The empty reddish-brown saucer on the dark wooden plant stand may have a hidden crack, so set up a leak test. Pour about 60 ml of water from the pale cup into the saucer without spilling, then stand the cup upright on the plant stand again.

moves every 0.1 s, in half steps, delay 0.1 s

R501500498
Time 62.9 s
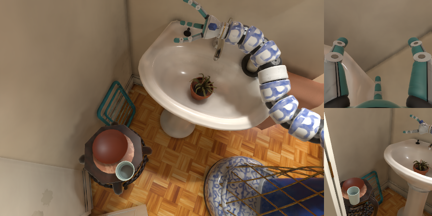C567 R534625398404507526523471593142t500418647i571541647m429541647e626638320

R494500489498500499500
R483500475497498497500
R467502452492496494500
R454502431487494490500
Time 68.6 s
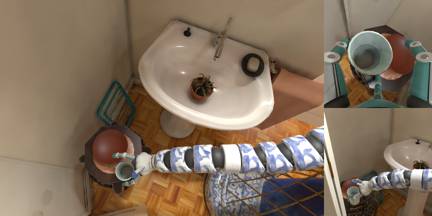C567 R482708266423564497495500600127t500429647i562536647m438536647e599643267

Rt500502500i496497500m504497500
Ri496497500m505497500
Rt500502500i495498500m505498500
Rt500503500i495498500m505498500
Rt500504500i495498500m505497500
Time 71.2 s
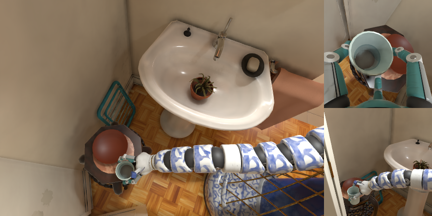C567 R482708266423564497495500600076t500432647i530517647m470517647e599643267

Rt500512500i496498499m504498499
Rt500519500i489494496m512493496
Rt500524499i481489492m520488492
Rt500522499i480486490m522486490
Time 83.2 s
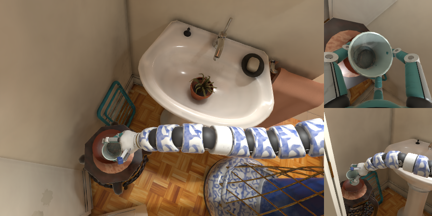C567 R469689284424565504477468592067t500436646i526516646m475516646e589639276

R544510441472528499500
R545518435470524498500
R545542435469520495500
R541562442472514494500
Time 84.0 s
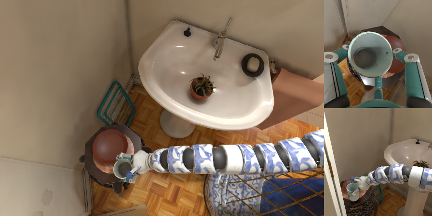C567 R480703267427568500495495600067t500436646i526516646m475516646e597644266

R503530497
R501518498
R500508500
hold
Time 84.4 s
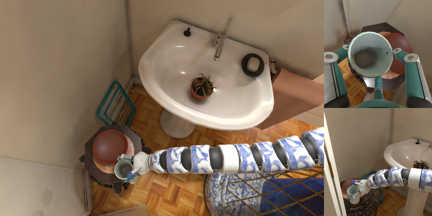C567 R480708267427569499495496600067t500436646i526516646m475516646e597646268

hold
hold
R500506500t500519501i490489495m510488495
Rt500507501i497495499m503495499
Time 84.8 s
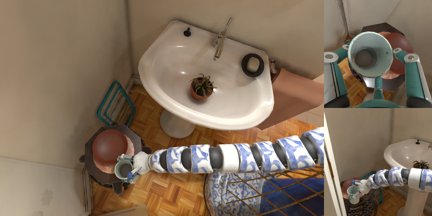C567 R480708267427569499495496600067t500436646i526516646m475516646e597646268

Rt500499500i501500500m499500500
Rt500497500i503501500m497501500
Rt500496500i504502500m495502500
Rt500488500i524513500m474513500
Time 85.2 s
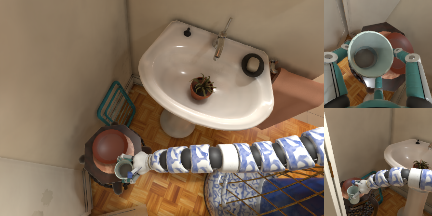C567 R480708267428569499495496600072t500433646i528517646m474517646e597646268

Rt500484500i534519500m464519500
Rt500490501i536520500m463520500
Ri521512500m479512500
Rt500498500i512506499m489506499
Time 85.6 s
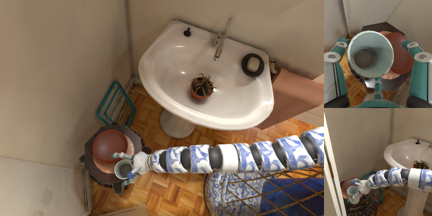C567 R480708267428569499495496600138t500418646i564537648m436537647e596646268

hold
Rt500499500
Rt500501501
hold
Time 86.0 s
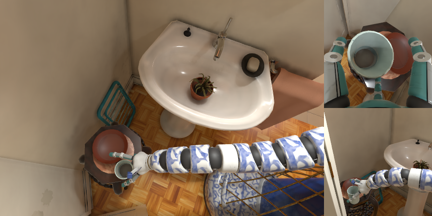C567 R480708267428569499495496600142t500416646i571541647m430541647e596646268

R503498499
R509490500t500501500
R518480499
R535460500
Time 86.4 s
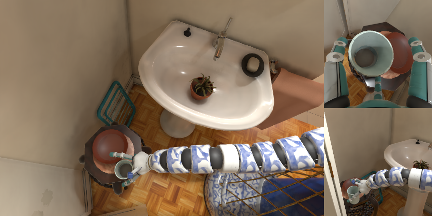C567 R481707267428569499495496600142t500418647i571541647m430541647e597646268

R551444499
R568432500e570498452
R572422500e571488444
R574422500e568486447
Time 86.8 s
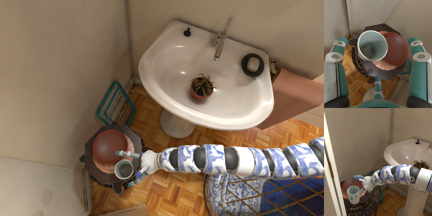C567 R490697267428569499495496600142t500418647i571541647m430541647e606647263

R569424502
R556440501
R542460499
R522478499
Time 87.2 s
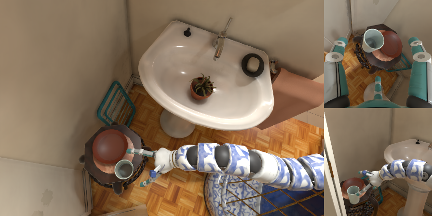C567 R502684267427569499495496600142t500418647i571541647m429541647e617644254

R510490498
hold
hold
hold
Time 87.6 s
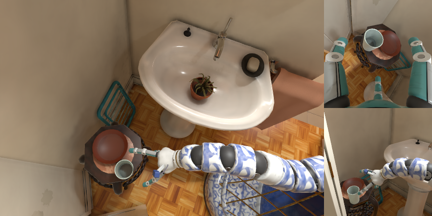C567 R503682267427569499495496600142t500418647i571541647m429541647e618644254

hold
hold
hold
R502502501
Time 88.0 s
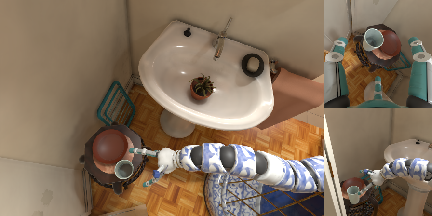C567 R503682267428569499495496600142t500418647i571541647m429541647e618644253

hold
hold
hold
hold
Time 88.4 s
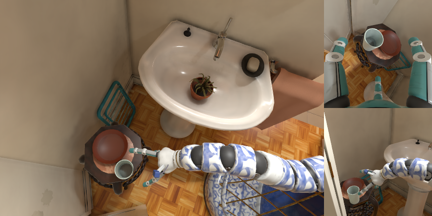C567 R503682267428569499495496600142t500418647i571541647m429541647e618644253

hold
hold
hold
hold
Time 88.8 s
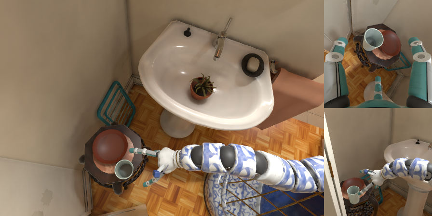C567 R503682267428569499495496600142t500418647i571541647m429541647e618644253

hold
hold
hold
hold
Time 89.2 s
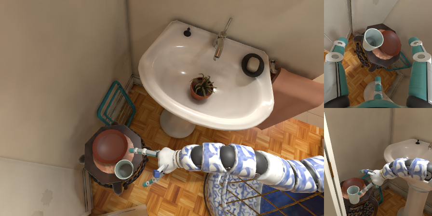C567 R503682267428569499495496600142t500418647i571541647m429541647e618644253

hold
hold
hold
hold
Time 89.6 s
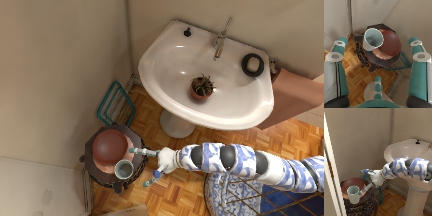C567 R503682267428569499495496600142t500418647i571541647m429541647e618644253

done
